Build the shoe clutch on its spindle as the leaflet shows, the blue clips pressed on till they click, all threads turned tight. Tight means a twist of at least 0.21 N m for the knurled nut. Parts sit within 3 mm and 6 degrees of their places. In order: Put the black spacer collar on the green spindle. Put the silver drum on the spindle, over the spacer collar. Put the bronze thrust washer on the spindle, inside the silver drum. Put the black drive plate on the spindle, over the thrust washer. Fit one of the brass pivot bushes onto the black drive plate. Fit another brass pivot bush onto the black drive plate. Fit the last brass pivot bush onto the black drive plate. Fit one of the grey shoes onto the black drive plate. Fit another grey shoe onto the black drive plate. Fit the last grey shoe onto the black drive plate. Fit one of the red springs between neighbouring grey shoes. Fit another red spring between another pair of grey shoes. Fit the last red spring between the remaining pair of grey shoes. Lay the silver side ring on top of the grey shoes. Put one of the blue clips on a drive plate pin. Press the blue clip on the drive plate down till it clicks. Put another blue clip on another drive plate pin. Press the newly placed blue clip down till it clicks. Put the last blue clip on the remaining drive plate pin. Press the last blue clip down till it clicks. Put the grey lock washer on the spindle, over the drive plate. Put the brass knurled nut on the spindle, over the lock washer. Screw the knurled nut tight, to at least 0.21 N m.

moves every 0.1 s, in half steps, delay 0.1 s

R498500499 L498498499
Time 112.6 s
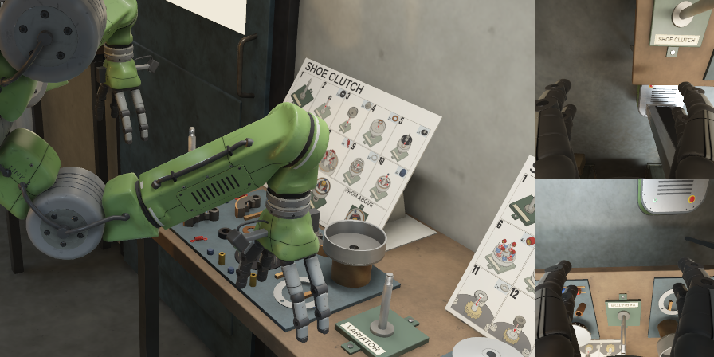C525 R511654478500600500443500582126t518426647i518574647m482574647r482426647e440619472 L428654638500600500557500418126t518574647i518426647m482426647r482574647e392607572

R498498499 L498482499
R499496498 L499456498e504488507
L499454498e504492507
L498474499e503496505
Le501498502
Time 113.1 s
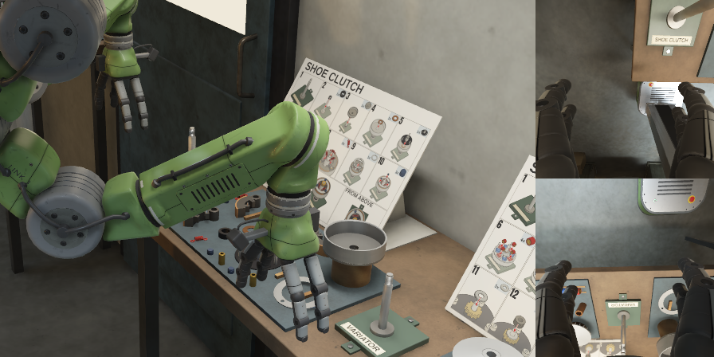C525 R511654478500600500443500582126t518426647i518574647m482574647r482426647e440618472 L428647638500600500557500418126t518574647i518426647m482426647r482574647e393606572

hold
hold
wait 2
R497498497 L497498495
hold
hold
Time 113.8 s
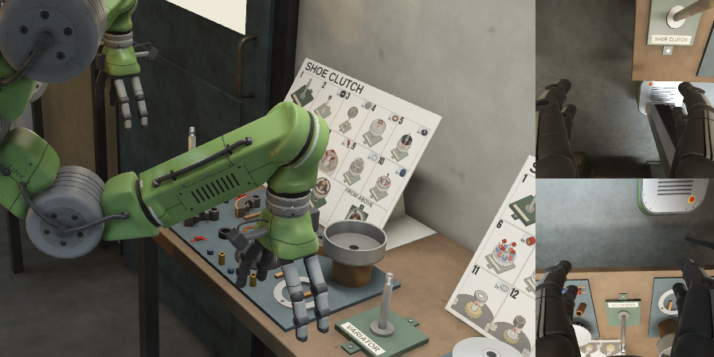C525 R511654478500600500443500582126t518426647i518574647m482574647r482426647e440618472 L428647638500600500557500418126t518574647i518426647m482426647r482574647e393605572

hold
B500501500
B501507500
B503518500
B506531500
B508542500
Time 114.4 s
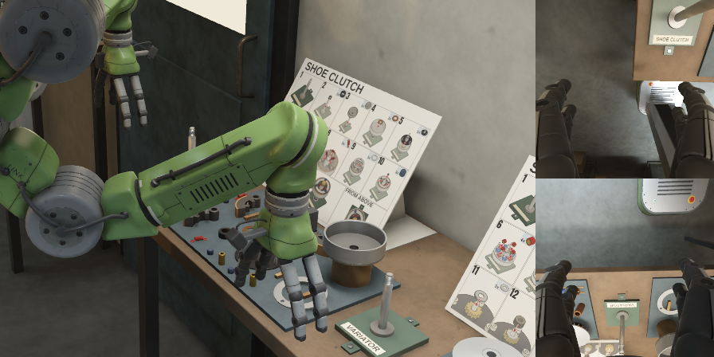C525 R511654480500600500443499582126t518426647i518574647m482574647r482426647e438618475 L427646639500600501557501418126t518574647i518426647m482426647r482574647e391605575

B510551500
L495504509 B510556500
B511559500
B511559500
B510556500
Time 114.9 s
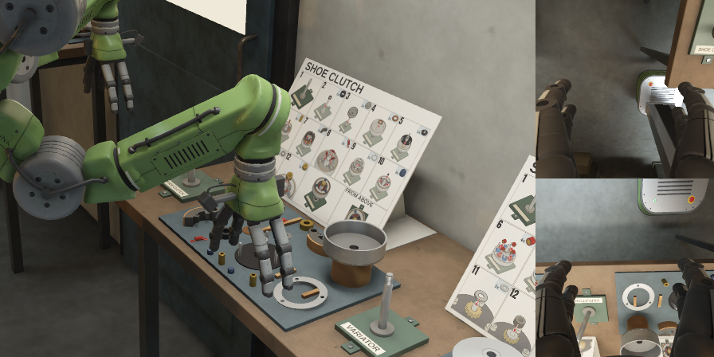C525 R499653506500600500443500582126t518426647i518574647m482574647r482426647e427618499 L415647666500600500557500418126t518574647i518426647m482426647r482574647e381605600

B509549500
B508541500
B506532500
B503520500
hold
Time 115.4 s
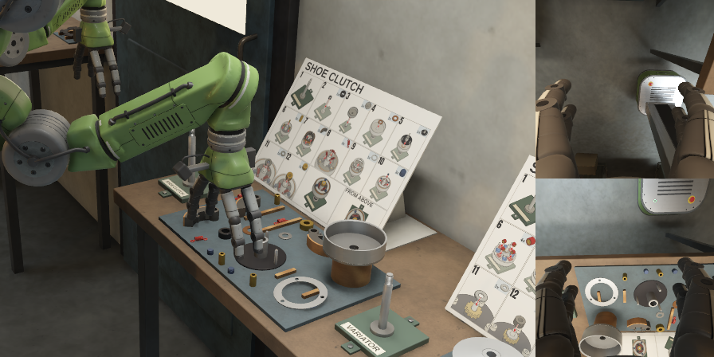C525 R488653529500600499443501582126t518426647i518574647m482574647r482426647e417618522 L405647689500600500557500418126t518574647i518426647m482426647r482574647e370605623

hold
hold
hold
hold
hold
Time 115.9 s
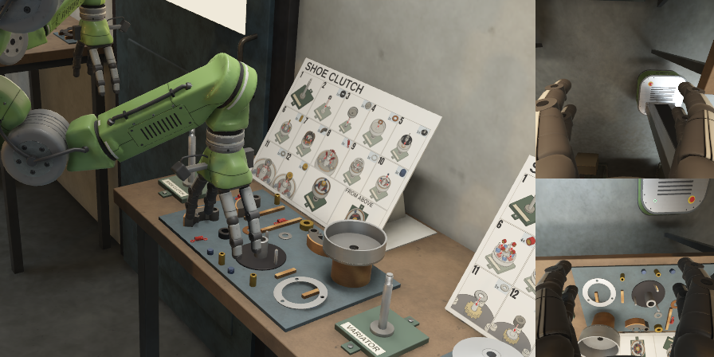C525 R488654529500600500443500582126t518426647i518574647m482574647r482426647e416618524 L405646689500600500557500418126t518574647i518426647m482426647r482574647e370605624

hold
hold
hold
hold
R500502500500502500500 L504498495500498500500
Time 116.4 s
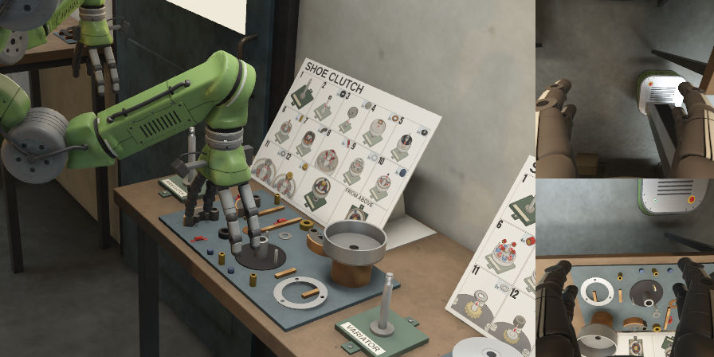C525 R488654530500600500443500582126t518426647i518574647m482574647r482426647e416618524 L404647690500600500557500418126t518574647i518426647m482426647r482574647e369605624

R501506519500512500500t500506500i500494500m500494500r500506500 L518498486500490500500
R503514540500526500500t500512500i500489500m500489500r500511500e508510502 L534496476500482500500
R506526566500542500500t500511500i500489500m500489500r500511500e513514504 L536496481500476500500e509494496
R507536587500554500500t500509499i500490499m500490499r500511499e510508503 L526496497500472500500e510498507
R507540600501562498500t500506500i500489500m500489500r500511500 L496496528500474500500
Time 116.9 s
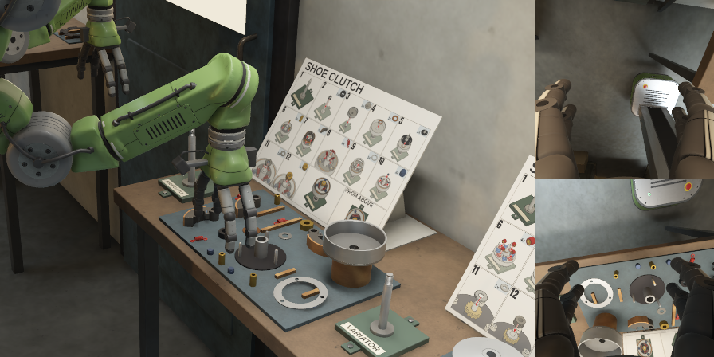C525 R489658540500600499463501593108t518438647i518562647m482562647r482438647e419621525 L411647686500600500568500427126t518574647i518426647m482426647r482574647e371604624

R511540603502564499500t500505500i500489500m500489500r500511500 L465496559500480500500
R510542605502566499500t500505500i500488500m500488500r500512500 L446500574500482500500
R509540602502564499500t500507500i500489500m500489500r500511500e538530529 L446500572501484498500
R506534589502556499500t500508500i500489500m500489500r500511500 L457498557502488499500
R504528574502548499500t500509500i500488500m500488500r500512500 L471498538502492501500
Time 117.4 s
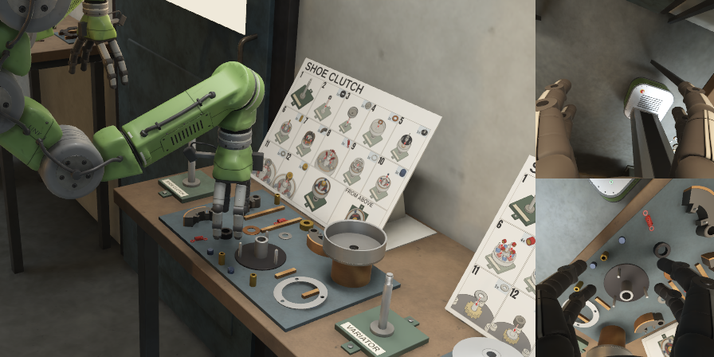C525 R492669567500600499520501598081t518448647i518545647m482545647r482456647e428628531 L402647702500600499580499440126t518574647i518426647m482426647r482574647e372603634

R504520553502536499500t500509500i500488500m500488500r500512500 L485496517
R503514532502524499500t500509500i500488500m500488500r500511500
R503506513t500509500i500495500m500495500r500505500
Rt500511500i500496500m500496500r500504500
R499498498502500501500t500501500 L499498498
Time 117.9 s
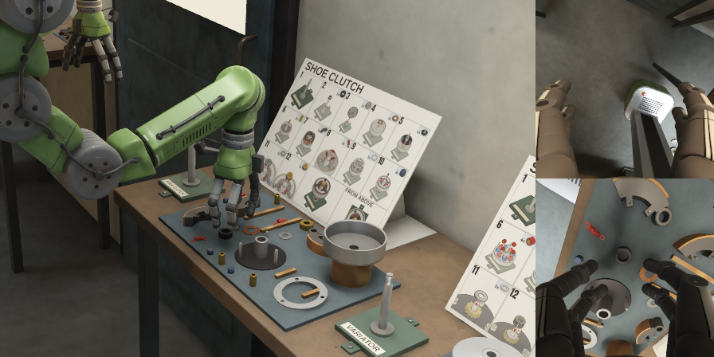C525 R493673577500600499542501591053t518461647i518530647m482530647r482470647e431630535 L399646706500600500581500442126t518574647i518426647m482426647r482574647e371602636

Rt500511498i500480495m500480495r500520495
Rt500503500i500499500m500499500r500501500
R498500499499500496500t500505500
R494504500490500476500
R490506499477502456500
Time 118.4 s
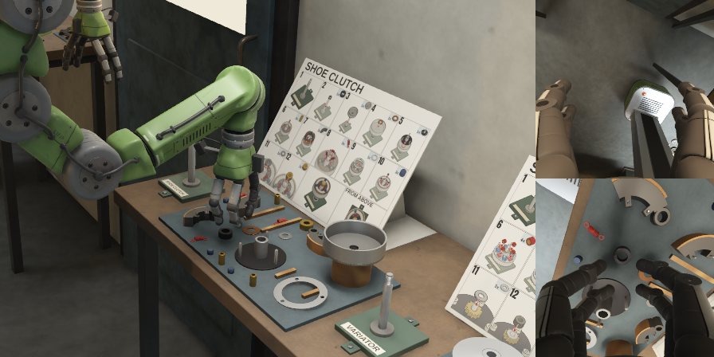C525 R493673578501600500542500591038t518471646i518524646m482524646r482476646e431631535 L399646706500600500581500442126t518574647i518426647m482426647r482574647e371602636

R485506502471502442500
R485506502470500436500
R487506503474500443500
R491504502479500455500
R496502499489500474500 L501498498
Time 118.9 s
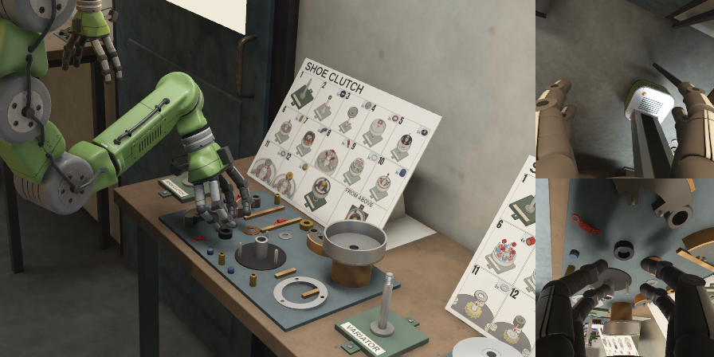C525 R491675578550583476543500590040t518472646i518528647m482528647r482472647e418636529 L399646706500600500581500442126t518574647i518426647m482426647r482574647e371602636

hold
hold
hold
R499504498
R499510496
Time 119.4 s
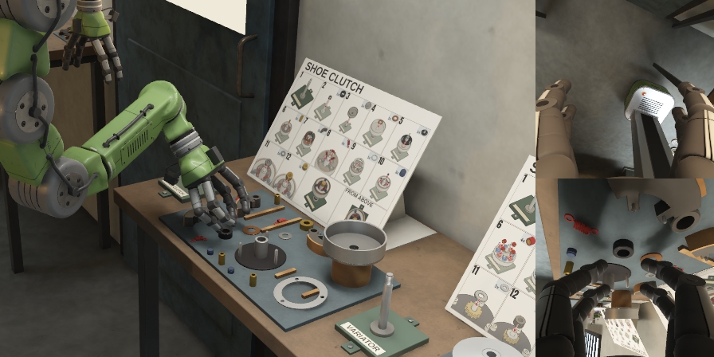C525 R491675578556579473543500590040t518472646i518528647m482528647r482472647e418636528 L399646706500600500581500442126t518574647i518426647m482426647r482574647e371602636

R499514496
R499516498
R499518498
R499516498t500502500i500497500m500497500r500503500
R499512498t500508500i500491500m500491500r500509500
